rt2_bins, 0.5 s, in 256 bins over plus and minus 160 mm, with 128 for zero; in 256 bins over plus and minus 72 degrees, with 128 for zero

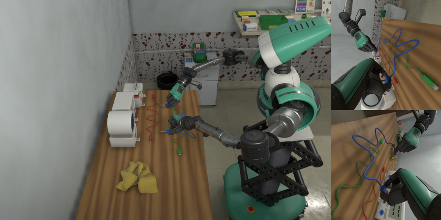R 606 -109 102, 64 0 -76, 0 100 0, 5, tips 16 33 124, 16 60 126, 6 45 63, -10 43 56, -22 42 51. L 574 115 105, 64 0 -77, 0 100 0, 5, tips 15 -33 124, 16 -60 126, 7 -45 63, -10 -43 56, -22 -42 50. Base. Camera 462 1143 1074, 10 -77 -62, -99 -10 -4

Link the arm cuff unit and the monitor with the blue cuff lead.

0 128 128 128 128 128 128 255 128 128 128 128 128 128 128 128 128 128 128 128 128 128 128 128 128 128 128 128 128 255 128 128 128 128 128 128 128 128 128 128 128 128 128 128 128 180 68 136
